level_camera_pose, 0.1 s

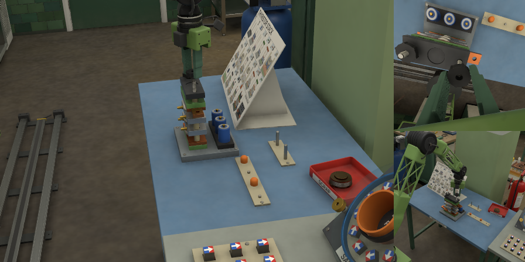R -38 553 1381, 0 100 0, 60 0 -80, 34. Base. Camera 793, -2 46 89, 100 5 0
R491638595500600500560500420034 B500500500

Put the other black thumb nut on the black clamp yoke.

R491643595500600500560500420000
